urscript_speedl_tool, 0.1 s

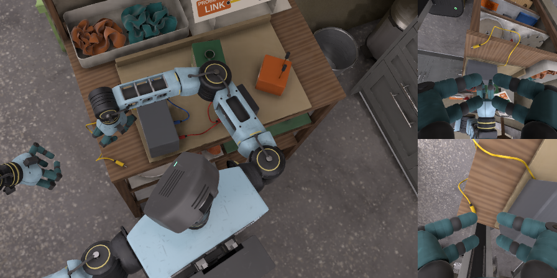R -203 1257 452, 1 100 0, 70 -1 71, 23, tips 19 -20 110, 19 19 109, -19 20 109, -19 -20 109. L -355 1183 327, 49 76 42, -64 -1 77, 12, tips 19 14 109, 19 -14 109, -19 -14 109, -19 14 109. Base. Camera 2285, 6 94 33, 100 -7 0

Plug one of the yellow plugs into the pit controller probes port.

speedl(in_tool([-0.005, -0.154, 0.104, 0.00, -0.02, -0.76]), a=5) # right
rq_move(202) # right
set_thumb([0.000, 0.000, 0.000]) # right
set_index([0.000, 0.000, 0.000]) # right
set_middle([0.000, 0.000, 0.000]) # right
set_ring([0.000, 0.000, 0.000]) # right
speedl(in_tool([0.050, -0.005, -0.059, 0.00, 0.00, 0.00]), a=5) # left
rq_move(227) # left
set_thumb([0.000, 0.000, 0.000]) # left
set_index([0.000, 0.000, 0.000]) # left
set_middle([0.000, 0.000, 0.000]) # left
set_ring([0.000, 0.000, 0.000]) # left
set_base([0.000, 0.000, 0.00])
